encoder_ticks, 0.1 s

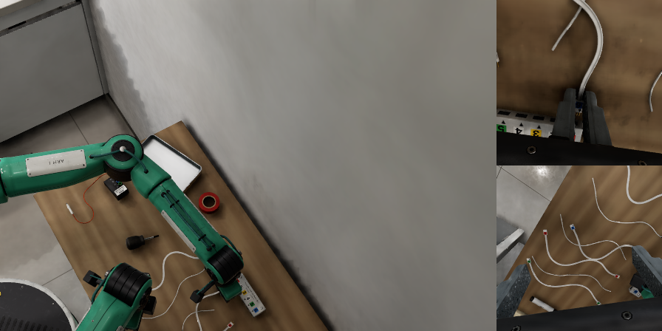R joints 113 7 -93 79 -68 94 -107, 573 70 1131, 0 0 -100, 0 100 0, 110. L joints 87 31 -95 67 90 -82 81, 737 237 877, 0 0 -100, -70 71 0, 9. Torso joints 597. Camera 785 -227 2487, -3 47 -88, 98 20 7
3329,2124,989,2948,1274,3116,826,110,3037,2397,964,2806,3074,1111,2966,9,597

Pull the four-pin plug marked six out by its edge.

3329,2124,989,2947,1274,3116,825,110,3036,2396,964,2808,3073,1111,2968,0,597
